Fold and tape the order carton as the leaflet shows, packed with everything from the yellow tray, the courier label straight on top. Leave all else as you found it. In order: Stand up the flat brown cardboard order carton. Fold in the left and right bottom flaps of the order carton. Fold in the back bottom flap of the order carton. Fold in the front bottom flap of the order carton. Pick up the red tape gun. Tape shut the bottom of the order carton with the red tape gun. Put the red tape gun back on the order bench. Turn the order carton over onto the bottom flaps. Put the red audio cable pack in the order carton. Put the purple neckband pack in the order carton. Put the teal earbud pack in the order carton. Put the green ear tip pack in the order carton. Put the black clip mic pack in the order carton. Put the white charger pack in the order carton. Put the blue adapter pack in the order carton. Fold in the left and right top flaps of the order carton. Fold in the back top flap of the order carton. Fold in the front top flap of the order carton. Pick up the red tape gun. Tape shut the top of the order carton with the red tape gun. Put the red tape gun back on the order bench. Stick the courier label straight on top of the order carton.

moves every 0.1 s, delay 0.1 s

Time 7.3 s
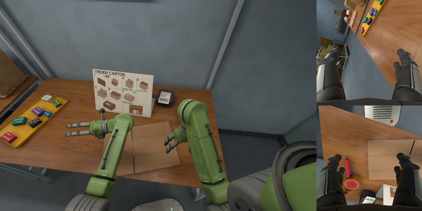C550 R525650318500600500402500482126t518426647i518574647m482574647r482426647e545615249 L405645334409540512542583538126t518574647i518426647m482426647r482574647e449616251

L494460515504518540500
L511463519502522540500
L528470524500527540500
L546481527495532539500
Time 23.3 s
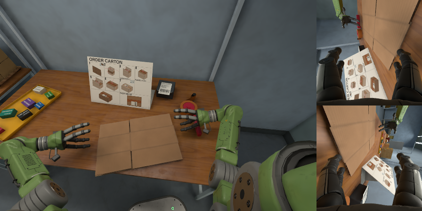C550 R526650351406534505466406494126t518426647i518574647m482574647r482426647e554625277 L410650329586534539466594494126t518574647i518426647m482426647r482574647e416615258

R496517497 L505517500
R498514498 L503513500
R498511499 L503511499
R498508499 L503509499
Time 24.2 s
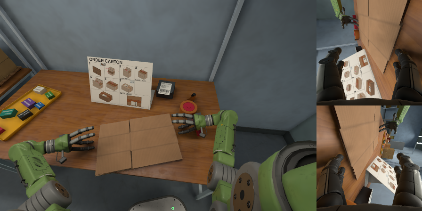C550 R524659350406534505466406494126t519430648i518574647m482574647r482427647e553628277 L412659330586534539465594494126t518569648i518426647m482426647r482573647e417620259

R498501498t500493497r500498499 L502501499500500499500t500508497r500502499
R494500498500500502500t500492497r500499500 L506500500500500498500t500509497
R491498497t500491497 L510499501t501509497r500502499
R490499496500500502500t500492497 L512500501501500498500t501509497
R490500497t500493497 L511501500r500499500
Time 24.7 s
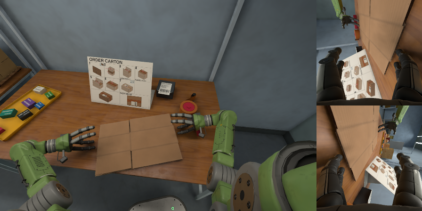C550 R522658350406533505467406494126t518427647i518574647m482574647r482426647e553628276 L414658330586533539466594494126t518572647i518426647m482426647r482574646e418620259

R492502497 L509502500
R494502498 L507503500t500507497
L505503500
R497501499 L504502500r500501500
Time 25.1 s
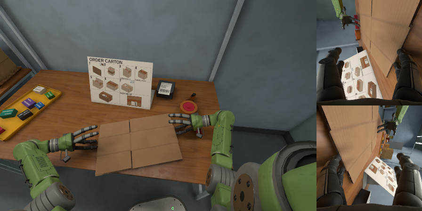C550 R519658350406533505467406493126t518425646i518574647m482574647r482426647e552629275 L416658331586533539466594494126t519574647i518426647m482426647r482573646e420621258

R497498499t501496498 L504499500500500498500
R497494498 L504495499
R498488498t501498499 L503489499
R500481498t501502501 L501481498t500501499
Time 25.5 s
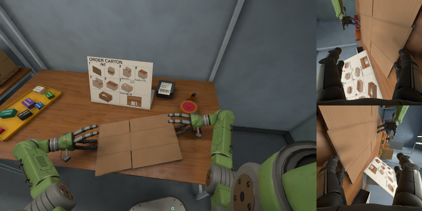C550 R519657349406533505467406494126t518420644i518574647m482574647r482426647e552628274 L417657331586533538467594494126t518579645i518426647m482426647r482574646e420620257

R500475498t500504502 L501475498t500497501
R499472498t500505502 L502473499t500495502
R498472499 L503472500t500495502
R497472499 L504471500
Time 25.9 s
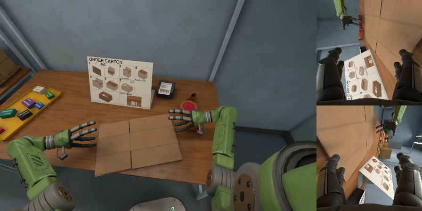C550 R518645349405532505468406494126t519424646i518574647m482574647r482426647e551625273 L418646331586532539467594494126t518577645i518426647m482426647r482574646e422615256

R495472499 L505471500t500498501
R494471498 L507472500
R493473497 L508474500
R492475498499500501500 L508475501499500499500
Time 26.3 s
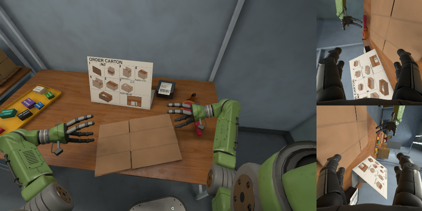C550 R516635348405532505468406494126t519425646i518574647m482574647r482426647e551623272 L420635331586532539468594494126t518574646i518426647m482426647r482574646e423612255

R494475503492500501500 L505474505494500496500
R497474509486500502500 L500472510488500492500
R498476511483501502500 L498474512485500490500
R497479511482501502500 L498479511484499490500e488484515
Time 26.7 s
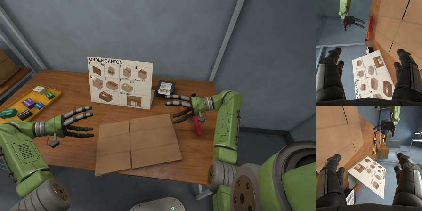C550 R513624350405531502469405504126t519425646i518574647m482574647r482426647e551618277 L422624334588531536473595485126t518574647i518426647m482426647r482574646e422605258

R497481510482501503500e503487519 L498482510484498490500e490492513
R498483509482502503500 L497484509484498490500e490494513
R499487509482502502500e501495508 L498487508484498490500e490496513
R498489509482501502500e501497509 L499488509485499490500e491495513
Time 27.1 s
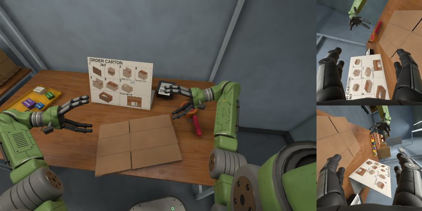C550 R512617355404527496473409531126t519425646i518574647m482574647r482426647e552613284 L421617338592525531488592462126t518574647i518426647m482426647r482574646e418601264

R498494509481499503500 L499493509484499490500e491498513
R497495509482499504500 L499495508484499490500e492502512
R497499508482500504500e501489513 L499499507484499489500e493506510
R498501506482501503500 L499502506485498489500e494508508
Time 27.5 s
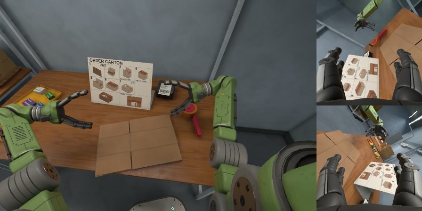C550 R511614359403521489476420555126t519426646i518574647m482574647r482426647e553610291 L420613342595518527501580441126t518574647i518426647m482426647r482574646e414600269

R498503505482502503500 L500504505485497490500e496508506
R498507504482502503500 L500507504485497490500e497508504
R498510504482502503500 L500510504485497490500
R498513504482503503500 L501513503484496490500
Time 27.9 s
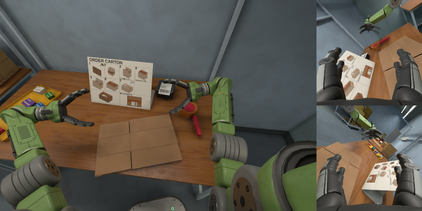C550 R510615361402513486481437575126t519426646i518574647m482574647r482426647e554607295 L420615345596509527515563424126t518574647i518426647m482426647r482574646e412603272

R497517502482503503500 L502517502484496490500
R497519501482503502500 L502519501485496491500
R497522500483502501500 L502521501485497492500
R496524500483501501500 L504523501485499493500
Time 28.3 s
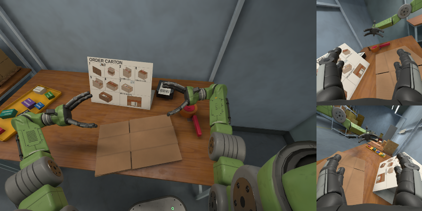C550 R508621363401505487486460591126t519426646i518574647m482574647r482426647e554609296 L420622347595502531528540413126t518574647i518426647m482426647r482574646e412606271

R495526500482500501500 L505526501484500494500
R495528499483500500500 L506528501484500494500
R495531498483500499500 L506530500484500495500
R494531497484500499500 L507530499485500496500
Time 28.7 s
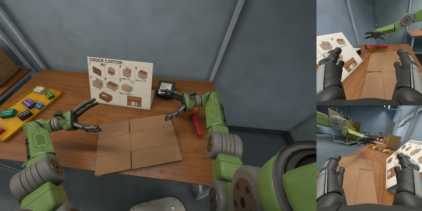C550 R506633363401500487487485598126t519426646i518574647m482574647r482426647e553611298 L422633348595499531531515406126t518574647i518426647m482426647r482574646e412608273

R490521496491500499500 L511521500491500498500
R485511495497500499500 L516512501
R483506495 L518505501
R483504495 L517504501
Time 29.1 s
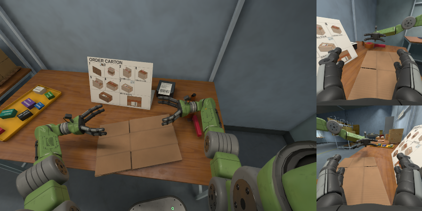C550 R502643362401499487487500599126t519426646i518574647m482574647r482426647e552614299 L427643348595500531531500405126t518574647i518426647m482426647r482574646e413612274

R484504496 L517504502
R484505496 L517505503
R484505496 L517505503
R484504496 L517505502
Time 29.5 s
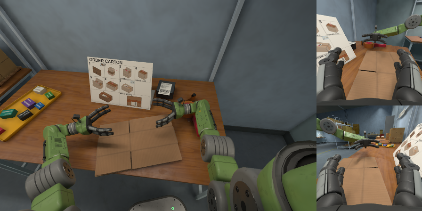C550 R494645361401500487487500599126t519426646i518574647m482574647r482426647e549616298 L434645350595500531531501405126t518574647i518426647m482426647r482574646e417614273

R491504497 L510504500
R501504499 L500503498
R516502502 L484501496
R528500504 L473500494
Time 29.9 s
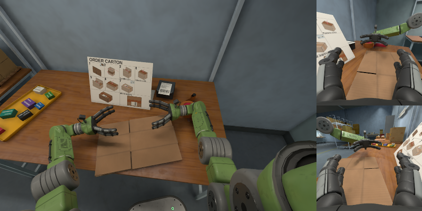C550 R490647360401500487487500599126t519426646i518574647m482574647r482426647e547617297 L438647350595500531531501405126t518574647i518426647m482426647r482574646e419616273

R530499505 L471499494
R526499504 L475499495
R523499503 L478499495
R521499503 L480499495
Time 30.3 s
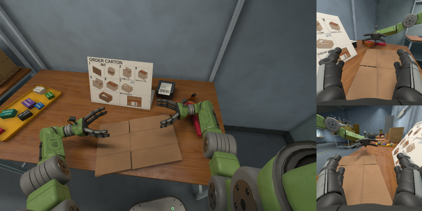C550 R502647362401500487487500599126t519426646i518574647m482574647r482426647e552615301 L427647348595500531531501405126t518574647i518426647m482426647r482574646e412613275

R513499501 L488499496
hold
hold
hold
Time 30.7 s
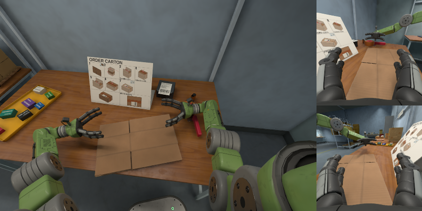C550 R507647363401500487487500599126t519426646i518574647m482574647r482426647e555614303 L421647347595500531531501405126t518574647i518426647m482426647r482574646e408611277

R502500497508500499500 L503501501505501505500e503506500
R505500495515499498500 L505504503511503510500
R506500495518499497500 L505505503513503512500
R506500495518499497500 L505504503514503513500
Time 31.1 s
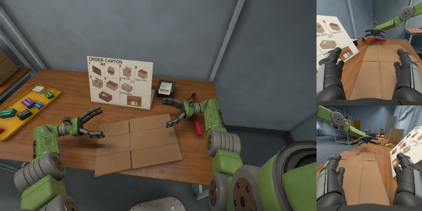C550 R509647362401504486486486598126t519426646i518574647m482574647r482426647e555615301 L422648348596506529528513405126t518574647i518426647m482426647r482574646e409612277

R506500494518499498500 L505504502513504513500
R506500494518498498500 L504504501513504512500
R506501494518498498500 L503504500514504511500
R506500494518499498500 L503503499514504511500
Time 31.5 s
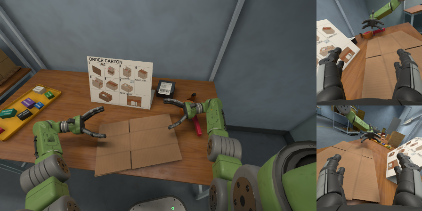C550 R511647360402512487483458589126t519426646i518574647m482574647r482426647e555617297 L424651349595519526517539410126t518574647i518426647m482426647r482574646e412615276

R506501494518499498500 L502501498514504512500
R506500494518498498500 L501501496514505512500
R506500494518498498500 L500501494513505511500
R505501494518498498500 L499500494513505511500
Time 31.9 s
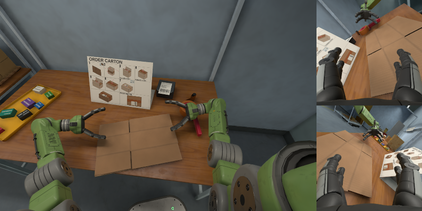C550 R514648358402518489480438576126t519426646i518574647m482574647r482426647e555619293 L424652348593529525504557418126t518574647i518426647m482426647r482574646e414617275

R506501494518498498500 L498499493514505511500
R507500494518498498500 L497499491514505511500
R507500494518498498500 L496499490514506511500
R507499493518498499500 L496499489513506511500
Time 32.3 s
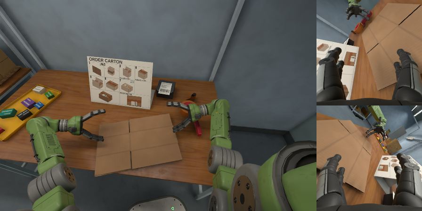C550 R517649356403524492475419553126t519426646i518574647m482574647r482426647e555622288 L423652345588540525485574434126t518574647i518426647m482426647r482574646e417620270

R507499493518498499500 L496498489513505511500
R507500493518499498500 L496498488514505511500
R508500493518499498500 L495498488514506510500
R509500493518498498500 L495499487513506511500
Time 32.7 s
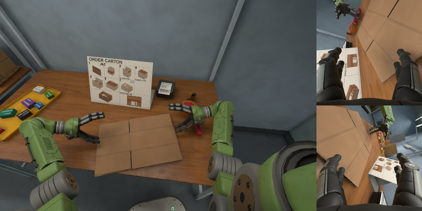C550 R519649354404528497473409532126t519426646i518574647m482574647r482426647e554624284 L421652341583548527470581450126t518574647i518426647m482426647r482574646e419621266

R509499493517498497500 L495498487513506511500
R509499492517498497500 L495499486513506511500
R509499492518498498500 L494498486513506512500
R508499493517499498500 L494498486513506512500
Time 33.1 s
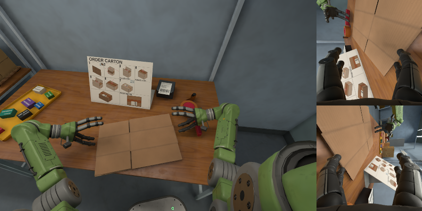C550 R523649351405532502468405506126t519426646i518574647m482574647r482426647e554626279 L418652335577556530452582469126t518574647i518426647m482426647r482574646e422624261

R505499495510499498500 L494498485512506512500
L494497485511505511500
R500500499501500500500 L497498491507503507500
hold
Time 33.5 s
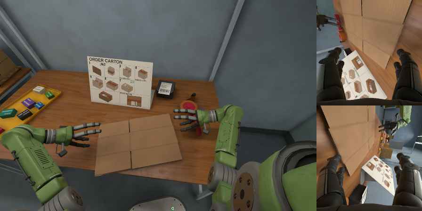C550 R525649350406534505466406494126t519426646i518574647m482574647r482426647e554628276 L415651330569563535437577488126t518574647i518426647m482426647r482574646e425627256

L500500499
hold
R500501499 L501501499
R499509499 L503509499
